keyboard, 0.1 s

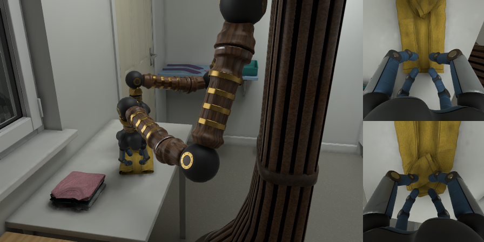R -216 659 1416, 1 100 0, -78 0 62, 43, tips 0 -31 179, 31 0 179, 0 32 179, -31 0 179. L -201 659 1198, -1 93 37, 64 -28 72, 47, tips 0 33 179, 33 0 179, 0 -33 179, -33 0 179. Base. Camera 1521, 0 38 92, 100 1 0

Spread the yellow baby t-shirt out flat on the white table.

R> a4 r1 z3 L> d5 r1 x1
